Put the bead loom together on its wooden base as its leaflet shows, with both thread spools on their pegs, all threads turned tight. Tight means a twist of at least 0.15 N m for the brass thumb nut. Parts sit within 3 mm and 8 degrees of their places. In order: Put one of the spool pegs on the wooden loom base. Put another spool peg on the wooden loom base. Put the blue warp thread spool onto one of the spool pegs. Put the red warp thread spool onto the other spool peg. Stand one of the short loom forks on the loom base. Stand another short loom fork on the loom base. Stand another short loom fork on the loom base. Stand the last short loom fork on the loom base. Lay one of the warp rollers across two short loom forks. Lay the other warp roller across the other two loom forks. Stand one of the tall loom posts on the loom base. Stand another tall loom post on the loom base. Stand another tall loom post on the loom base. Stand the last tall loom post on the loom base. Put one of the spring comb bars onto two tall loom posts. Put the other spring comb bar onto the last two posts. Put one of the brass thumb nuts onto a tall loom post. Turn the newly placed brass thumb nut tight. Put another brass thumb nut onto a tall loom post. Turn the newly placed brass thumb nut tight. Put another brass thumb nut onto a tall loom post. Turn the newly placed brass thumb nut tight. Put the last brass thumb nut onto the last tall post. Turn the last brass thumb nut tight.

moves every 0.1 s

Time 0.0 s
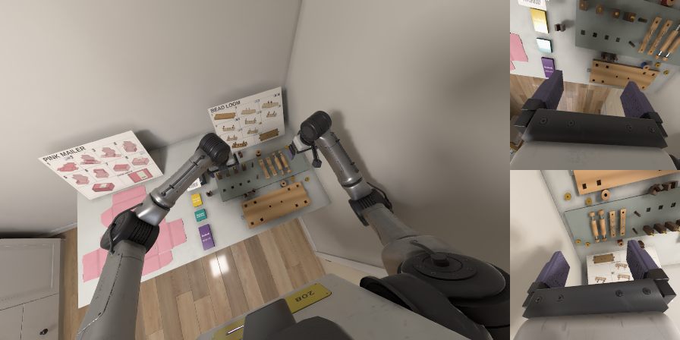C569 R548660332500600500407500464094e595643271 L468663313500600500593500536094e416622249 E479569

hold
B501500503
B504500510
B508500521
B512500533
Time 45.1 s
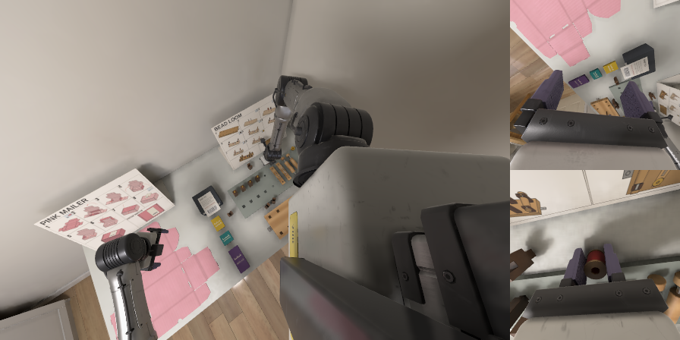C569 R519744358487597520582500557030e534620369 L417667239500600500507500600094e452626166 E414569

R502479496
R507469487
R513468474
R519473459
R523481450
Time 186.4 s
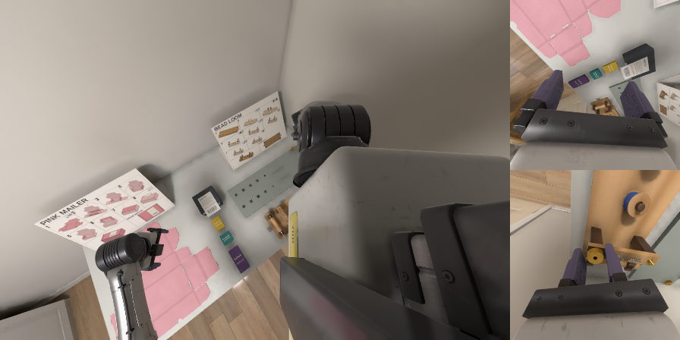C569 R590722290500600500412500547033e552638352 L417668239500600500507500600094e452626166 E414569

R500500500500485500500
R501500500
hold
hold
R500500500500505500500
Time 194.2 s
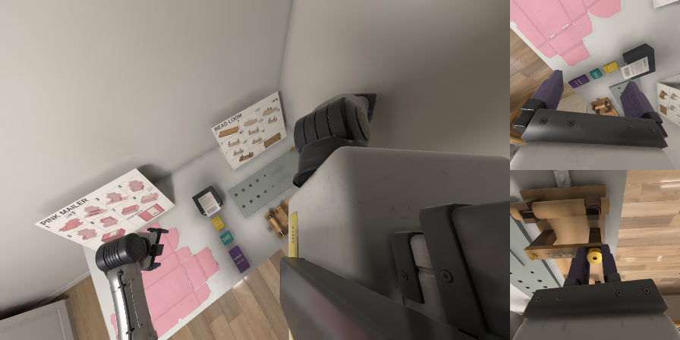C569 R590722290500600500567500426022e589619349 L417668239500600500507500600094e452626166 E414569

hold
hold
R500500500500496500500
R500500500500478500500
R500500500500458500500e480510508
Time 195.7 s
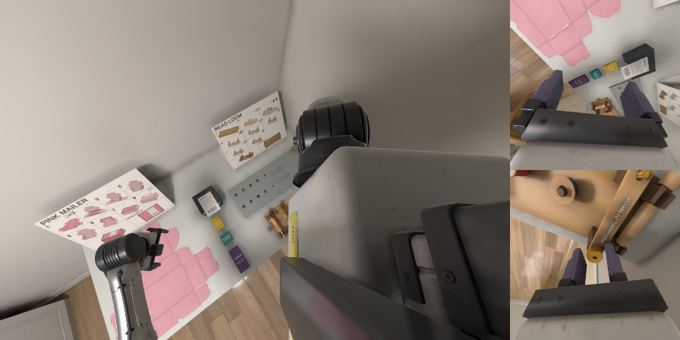C569 R590721290500600500524500597033e566631354 L417667239500600500507500600094e452626166 E414569

R500500500500445500500
R500500499500445500500
R500500500500445500500e477512496
R499501500500448500467
R499500500500467500500
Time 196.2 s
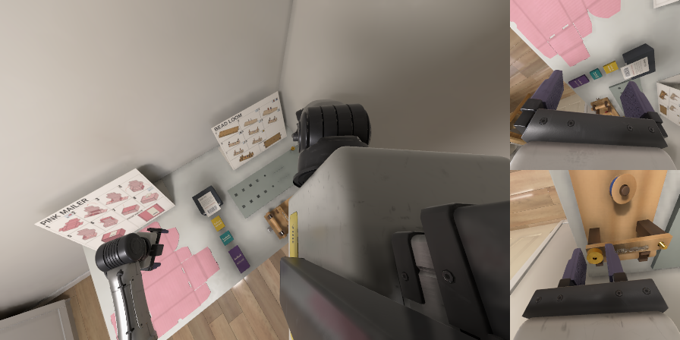C569 R590722290500600500436500577033e555637353 L417667239500600500507500600094e452626166 E414569

hold
R501500500500498500500
hold
hold
R500500500500504500500
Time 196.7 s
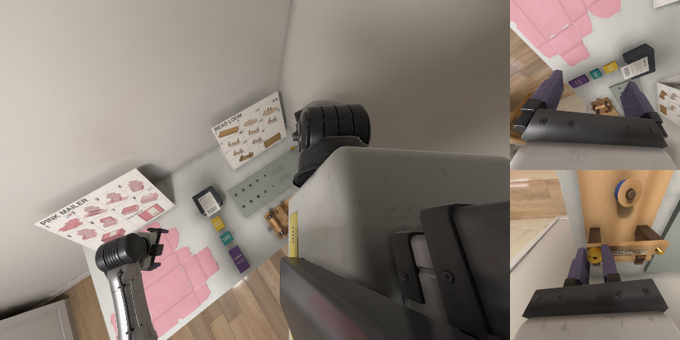C569 R590722290500600500433500574022e554637352 L417668239500600500507500600094e452626166 E414569

R500500500500522500500
R500500500500542500500
R500500500500553500500
R500500500500555500500
R500500500500556500500
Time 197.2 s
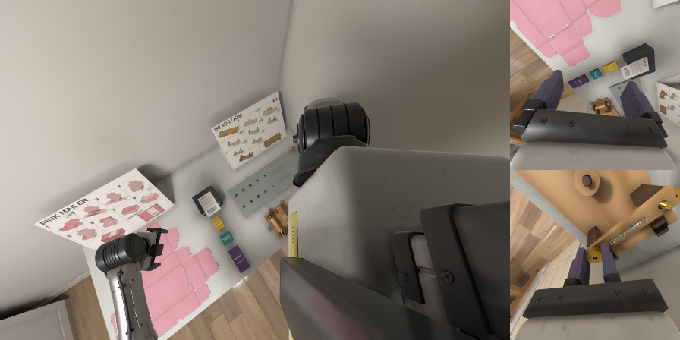C569 R590722290500600500505500600022e562633354 L417668239500600500507500600094e452626166 E414569

R500500500500555500500
R500500500500555500500
R500500500500555500500e517492499
R500500500500555500500
R500500500500555500500
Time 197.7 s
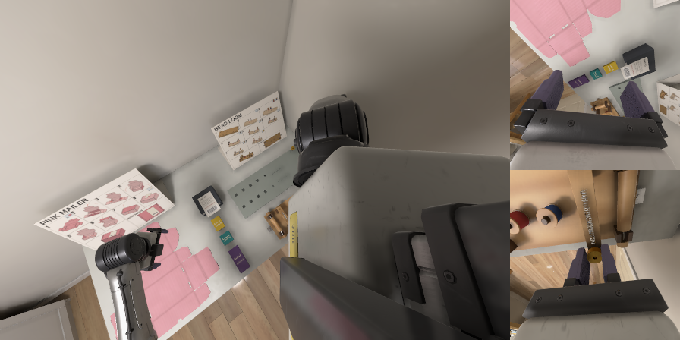C569 R589718291500600500585500552022e571624355 L416664240500600500507500600094e451622166 E414569

R500501500500555500500
R500501500500555500500
R500501500500555500500
R500501500500555500500
R500501500500555500500e519490493
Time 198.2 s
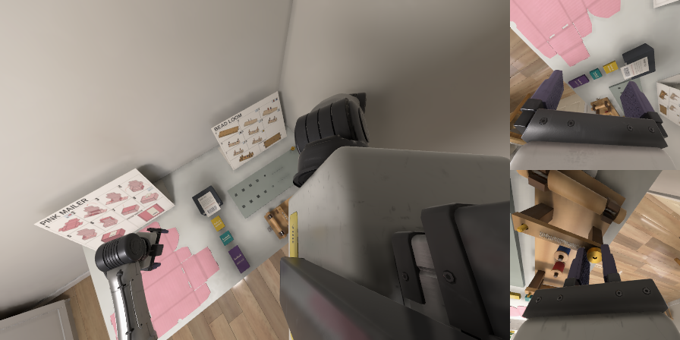C569 R589718291500600500591500458022e582619353 L416664240500600500507500600094e451622166 E414569

R500500500500552500500
R500500500500534500500
hold
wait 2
R500500500500500500511
hold
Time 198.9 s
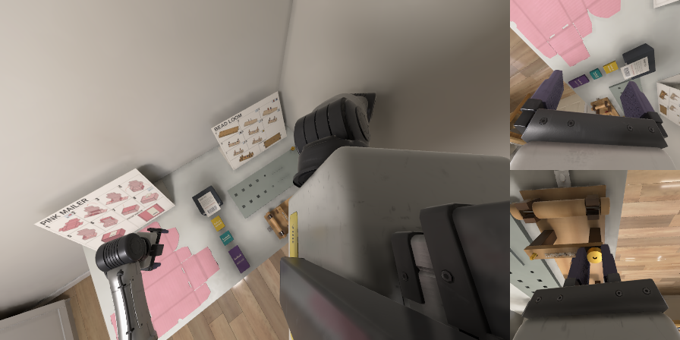C569 R590722290500600500567500426022e589619349 L417668239500600500507500600094e452626166 E414569

hold
hold
hold
hold
R500500500500488500500
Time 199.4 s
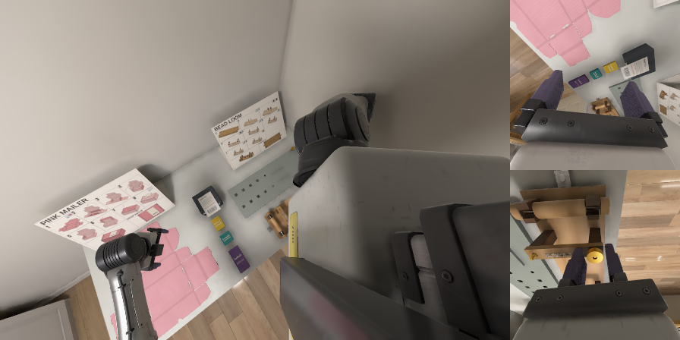C569 R590722290500600500567500426033e589619349 L417668239500600500507500600094e452626166 E414569

R500500500500468500500
R499500500500451500500
R499500500500445500500
R500500500500445500500
R501500500500445500500e477512505
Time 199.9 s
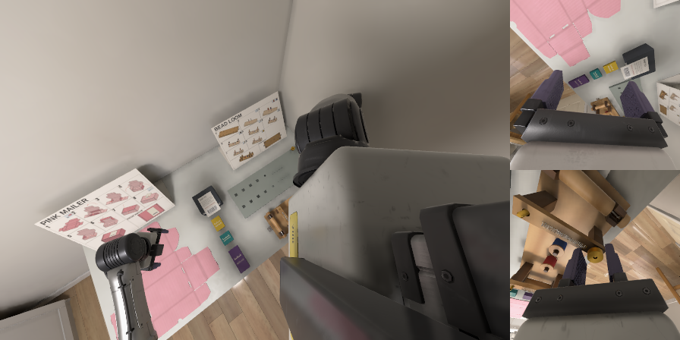C569 R590722290500600500600500495033e580624352 L417668239500600500507500600094e452626166 E414569

R500500500500445500500
R499500500500445500500
R500500500501445500500
R501500500500445500500
R500500499500445500500
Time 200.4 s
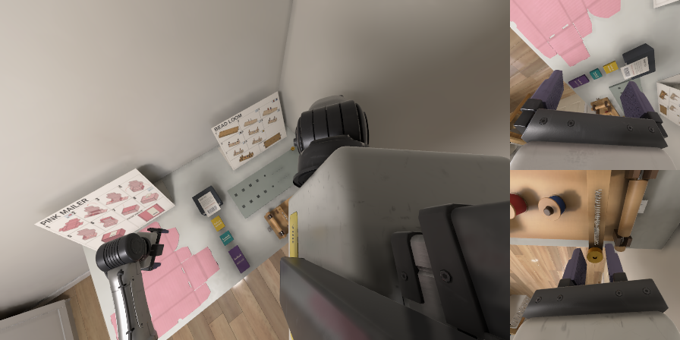C569 R590722290500600500560500580033e570629354 L417668239500600500507500600094e452626166 E414569

R500500500500445500500
R500500500500457500467e482510499
R500501500500477499500
hold
R500500499500500500500
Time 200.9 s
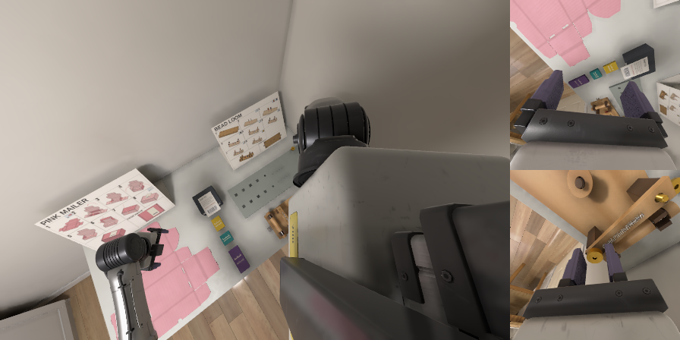C569 R590722290500600500505500600033e563633354 L417668239500600500507500600094e452626166 E414569

hold
R500500500
hold
hold
R500500500500510500500
R500500500500528500500
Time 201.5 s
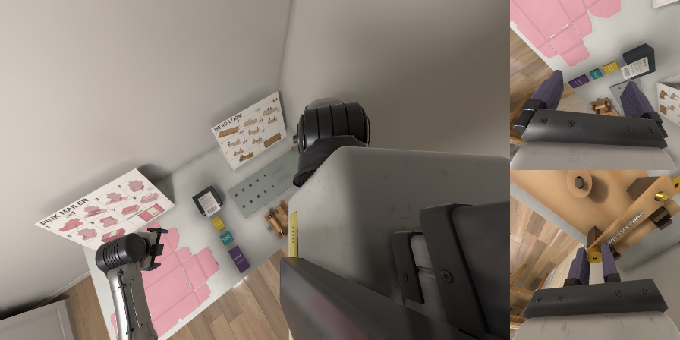C569 R590722290500600500509500600022e563633354 L417668239500600500507500600094e452626166 E414569

R500500500500541500500
R500500500500546500500
R500500500500547500500
R500500500500547500500
R500500500500544500500
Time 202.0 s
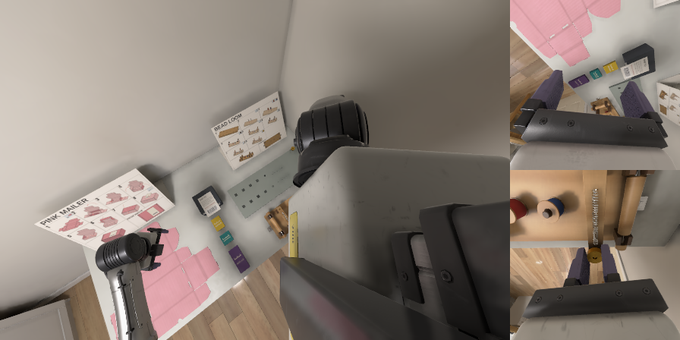C569 R590722290500600500577500564022e572628354 L417668239500600500507500600094e452626166 E414569

R500500500500539500500
R500500500500531500500
R500500500500525500500e506497499
R500500500500520500500
R500500500500516500500
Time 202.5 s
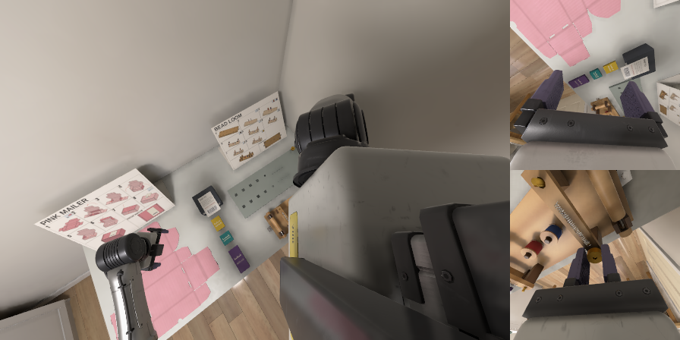C569 R590722290500600500598500518022e577626353 L417668239500600500507500600094e452626166 E414569

R500500500500511500500
hold
hold
R500500500500502500510
hold
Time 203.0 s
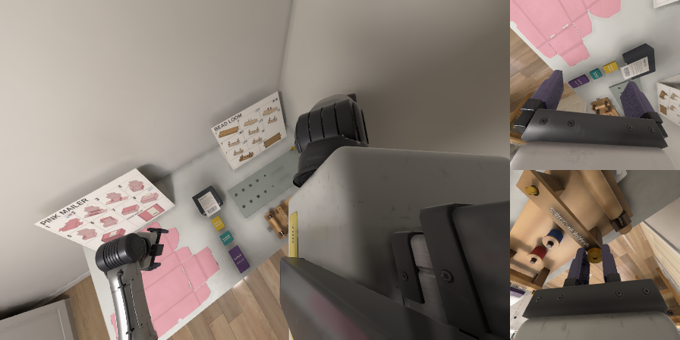C569 R590722290500600500600500509022e578625353 L417668239500600500507500600094e452626166 E414569

hold
hold
R500498500
R500490501500500500500
R499481505500498500540
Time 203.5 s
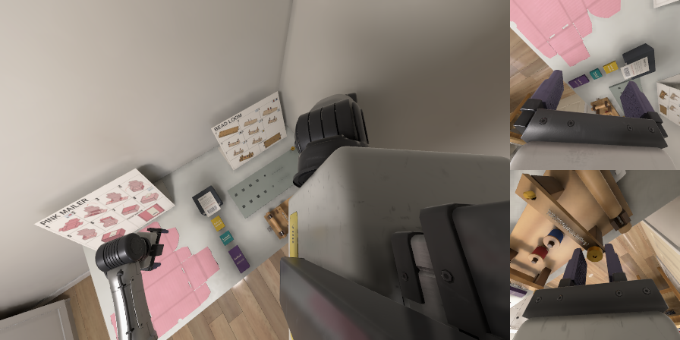C569 R590720290500600500600500508032e578624353 L417668239500600500507500600094e452626166 E414569

R496480521500493500540
R491486538500487500539
R487497552500482500500
R486505558500479500500
R487510561500478500500
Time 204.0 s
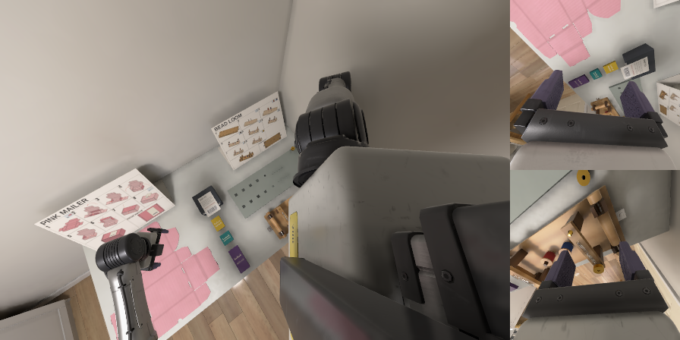C569 R586715309500600500595500532077e569613366 L417668239500600500507500600094e452626166 E414569

R486510561500478500500
R486510561500478500500
R486510561500479500500
R487510561500479500500
R486510561500478500500
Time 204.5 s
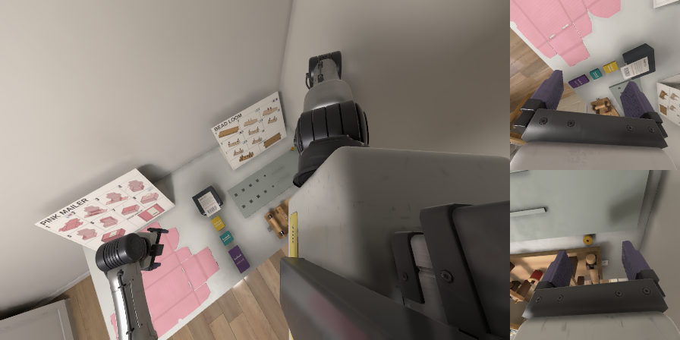C569 R579721340500600500576501565080e558603375 L417668239500600500507500600094e452626166 E414569

R486510560500478500500
R486511560501479500500
R487514556501480500500
R488518550500482500500
R493523533500489500500e504517492
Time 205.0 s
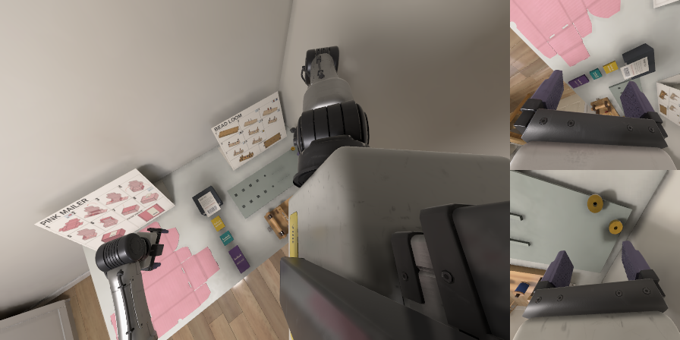C569 R572728370499600500547501588080e555602376 L417668239500600500507500600094e452626166 E414569

R498525517501495500500
R499521504500498500500
R501514501
R501507501
R500505500
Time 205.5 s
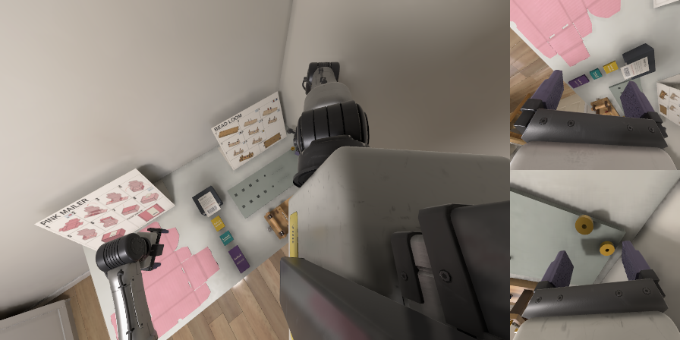C569 R571737374500600500543500590080e558610372 L417668239500600500507500600094e452626166 E414569

hold
R500503500
hold
hold
hold
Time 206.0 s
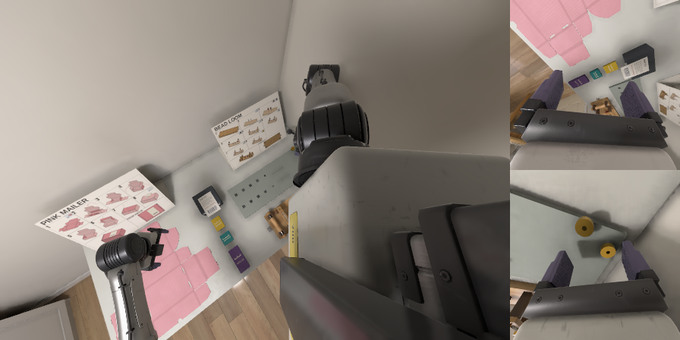C569 R571738374500600500543500590080e558611371 L417668239500600500507500600094e452626166 E414569

R502503499
R503507498
R503509498
R501508499
R500506500
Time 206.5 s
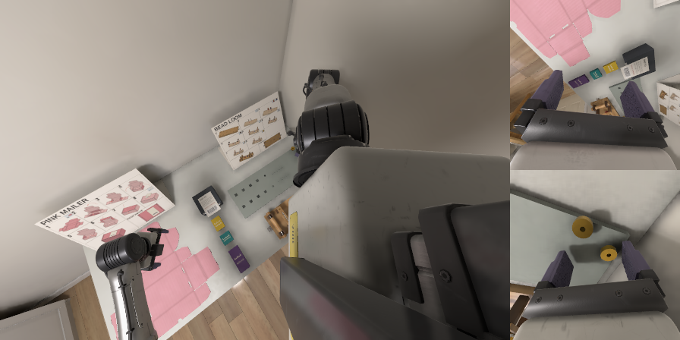C569 R572741374500600500543500590080e559614370 L417668239500600500507500600094e452626166 E414569

R500504500500500500460
R500503500500500500460
R500502500500500500460
R500501500500500500460
R500500500500500500460
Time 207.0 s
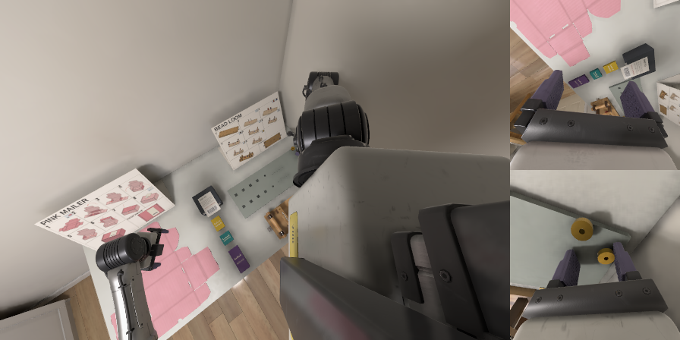C569 R572742374500600500543500590052e559615369 L417668239500600500507500600094e452626166 E414569

R500500500500500500460
R500500500500500500460
R500500500500500500462
hold
hold
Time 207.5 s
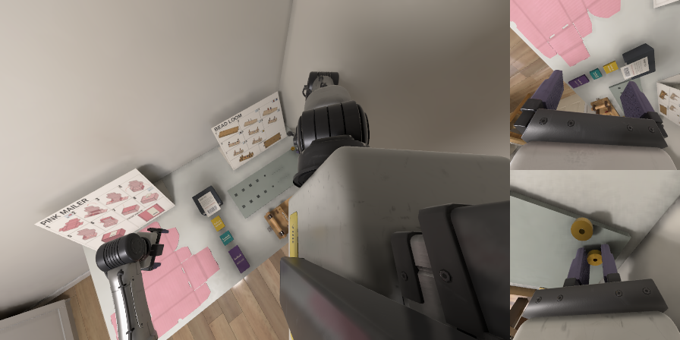C569 R572742374500600500543500590022e559615369 L417668239500600500507500600094e452626166 E414569

R500500500500500500540
R500500500500500500540
R500500500500500500540
R500500500500500500540
R500500500500500500540
R500500500500500500540
R500500500500500500536
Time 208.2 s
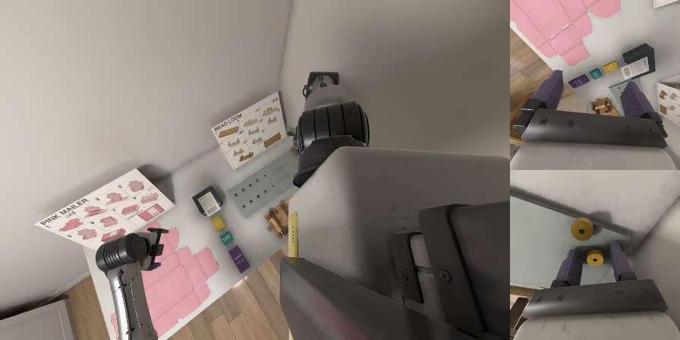C569 R572742374500600500543500590053e559615369 L417668239500600500507500600094e452626166 E414569

hold
hold
hold
hold
R500497500
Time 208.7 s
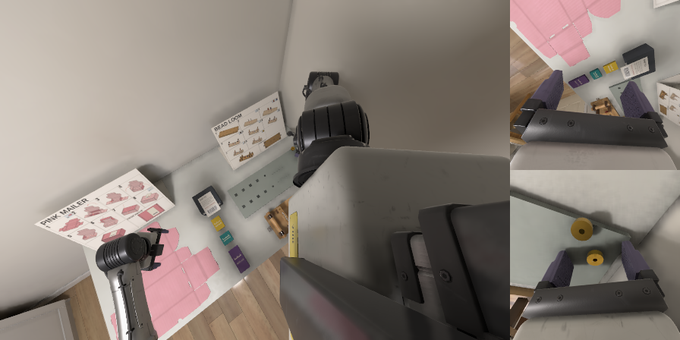C569 R572742374500600500543500590080e559615369 L417668239500600500507500600094e452626166 E414569

R500493500
R500491500
R500492500
R500494500
R500495500
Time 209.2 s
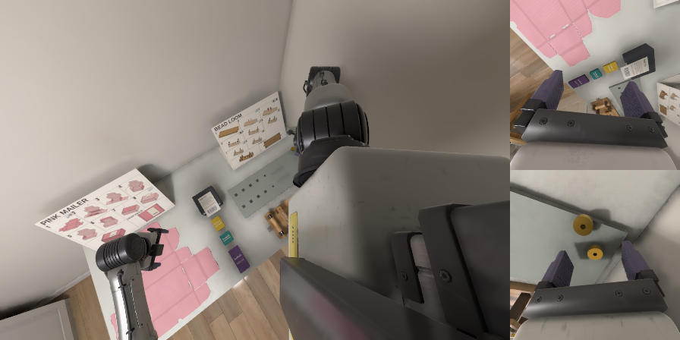C569 R572739374500600500543500590080e559612371 L417668239500600500507500600094e452626166 E414569

hold
R500498500
R500499500
hold
hold
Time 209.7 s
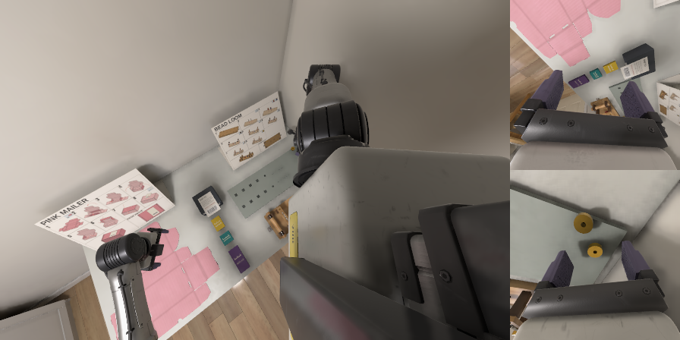C569 R572738374500600500543500590080e559611371 L417668239500600500507500600094e452626166 E414569

R499493500500500500460
R499488500500500500460
R500490501501500500460
R500499500
R500505499500500500460
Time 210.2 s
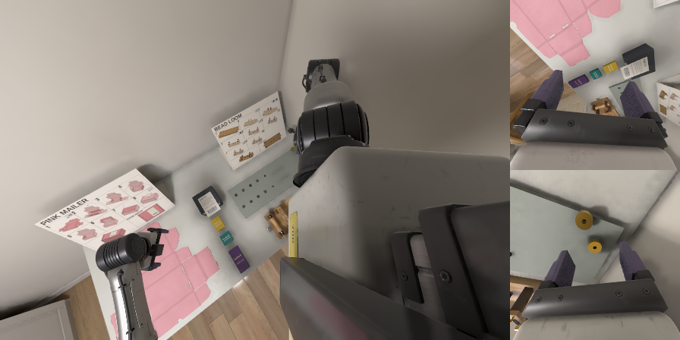C569 R572735374500600501543499590069e557608373 L417668239500600500507500600094e452626166 E414569

R500507500
R500506500
R500505500
R500504500
R500503500
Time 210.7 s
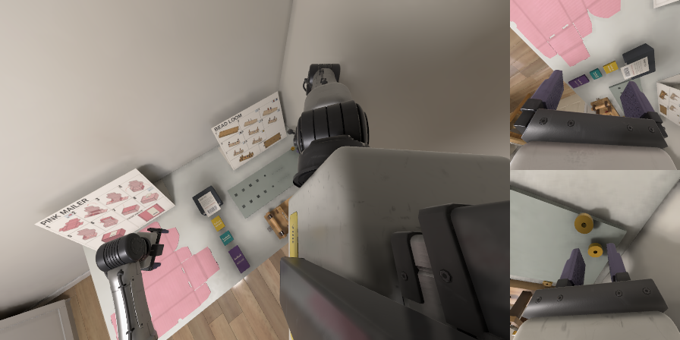C569 R572737374500600500543500590038e559611372 L417668239500600500507500600094e452626166 E414569

hold
hold
hold
R500500500500507500500
R501501500500515500500
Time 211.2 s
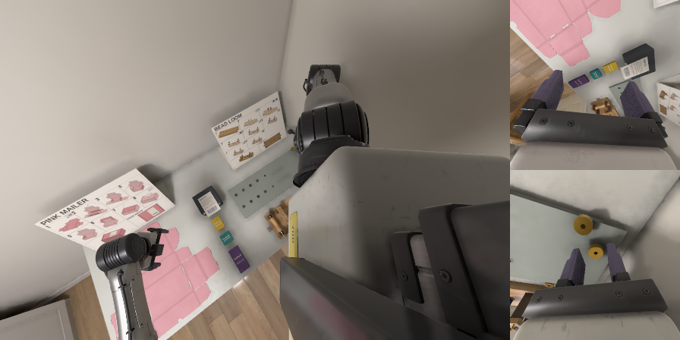C569 R572738374500600500548500588038e559611371 L417668239500600500507500600094e452626166 E414569

R502504500500519500500
R502507500500517500500
R500508500500511500500
R500507500
R500505500
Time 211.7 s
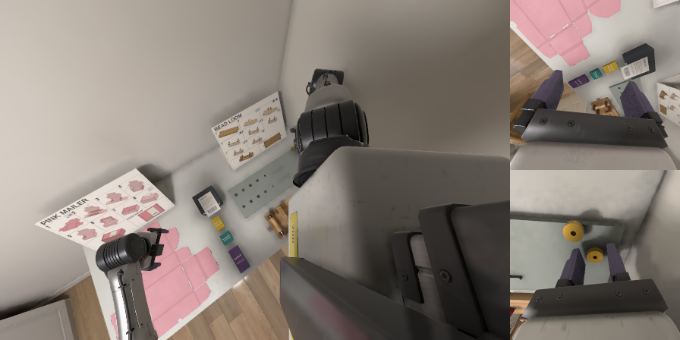C569 R572741374500600500565500576038e562614369 L417668239500600500507500600094e452626166 E414569

R500504499500500500462
R500503500
R500502501
hold
hold
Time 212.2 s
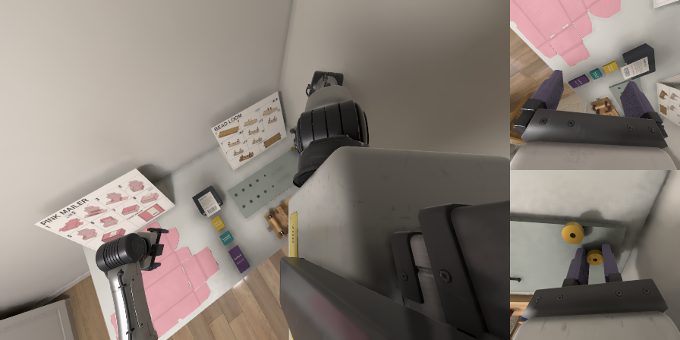C569 R572742374500600500565500576024e562615368 L417668239500600500507500600094e452626166 E414569

hold
hold
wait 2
R499491498
R498481496499499500500
R494477490
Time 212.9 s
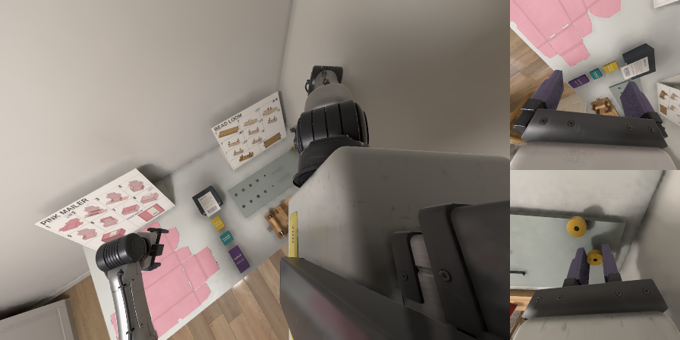C569 R572737373500600500564500577024e561612370 L417668239500600500507500600094e452626166 E414569

R490479479500498500500
R488481471500498500500
R485482462500497500500
R480483452500496500500
R476485444500495500500
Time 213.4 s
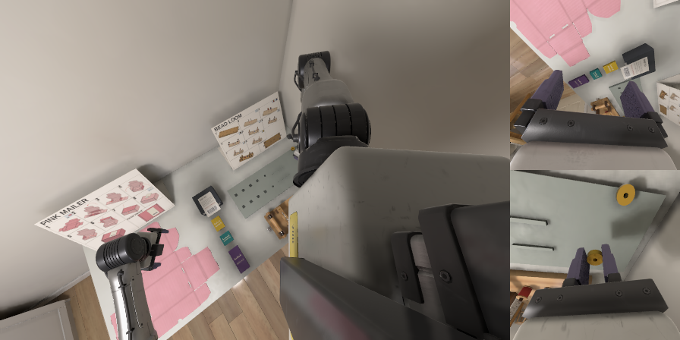C569 R564728354500600501560500580024e550605376 L417668239500600500507500600094e452626166 E414569

R475485442500495500500
R476485442499496500500
R475485442499496500500
R475484442500495500500
R475484443500495500500
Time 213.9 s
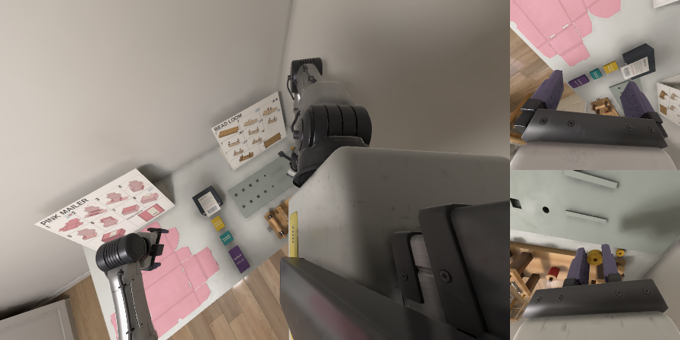C569 R551720324500600501553500585024e544609375 L417668239500600500507500600094e452626166 E414569

R476484442500495500500
R476485442500496500500
R475485442500496500500
R475485442500495500500
R476487445500495500500
